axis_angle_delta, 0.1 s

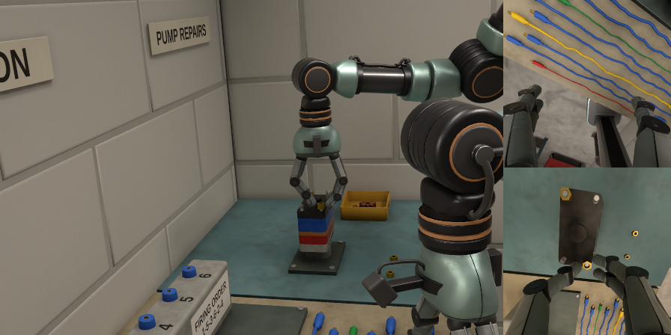R 487 -388 148, -1 0 -100, -96 27 1, 16, tips 0 -17 145, 12 16 147, -12 16 147. L 545 237 162, 0 0 -100, 0 -100 0, 126, tips 0 75 145, 12 -74 147, -12 -74 147. Base. Camera 789 687 521, -15 -95 -26, -98 18 -8

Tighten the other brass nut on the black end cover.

right position: 0.0 0.0 -0.4; rotation: -0.20 -0.35 0.91 0.2; gripper: 1.6; thumb: 0.0 0.0 0.0; index: 0.0 0.0 0.0; middle: 0.0 0.0 0.0
left position: 0.0 0.0 0.0
base: 0.0 0.0 0.0
